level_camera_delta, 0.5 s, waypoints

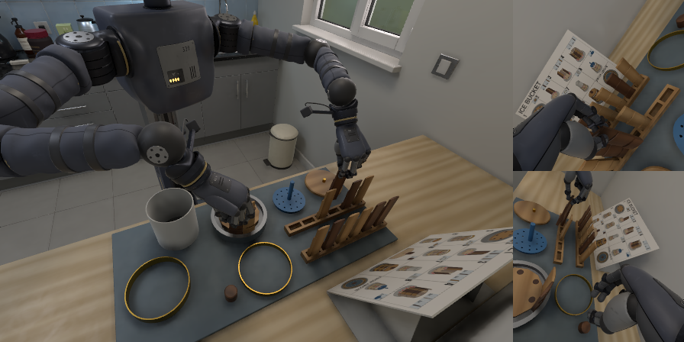R -36 429 322, 0 100 0, 100 0 -8, 18, tips 15 31 125, 24 63 126, 7 63 125, -10 40 66, -21 39 60. L 271 456 512, 16 99 3, -16 0 99, 3, tips 15 -37 124, 24 -54 126, 6 -55 126, -9 -40 59, -21 -39 54. Base. Camera 1530, 3 67 74, 100 -5 0

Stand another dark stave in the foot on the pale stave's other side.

R500500501500500500499t500500500i500499500m500500500l500500500 L434467523499583501497t501491497i499505498m500505498r499498497l500499497 B500500500
